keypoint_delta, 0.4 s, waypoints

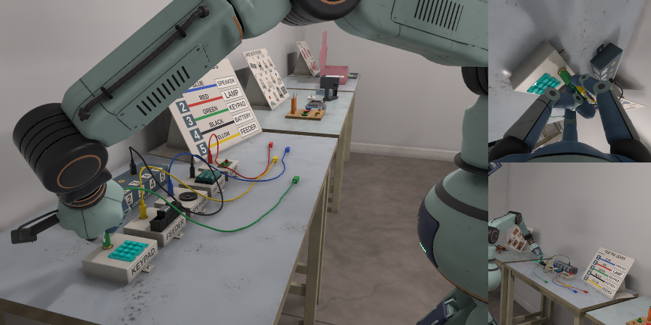R -227 315 562, -12 76 64, -12 -65 75, 16, tips 0 28 102, 8 6 147, -8 7 147. Base. Camera 378, 0 33 94, 100 0 0

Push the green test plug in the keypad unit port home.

R500514501499492510502512489t500500500i486488489m513486489 B500500500
